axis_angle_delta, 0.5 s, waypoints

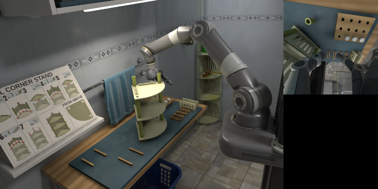R 596 -317 186, -18 3 -98, -18 -98 1, 34, tips 0 -29 176, 30 125 157, 0 28 179, -30 124 157. Base. Camera 100 949 802, 40 -82 -42, -91 -40 -9

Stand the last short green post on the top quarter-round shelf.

position: 3.8 2.8 -3.5; rotation: -0.04 -0.08 -1.00 33.4; gripper: 3.5; thumb: 0.0 0.0 0.0; index: 0.0 0.0 0.1; middle: 0.0 0.0 0.0; ring: 0.0 0.0 0.0
base: 0.0 0.0 0.0
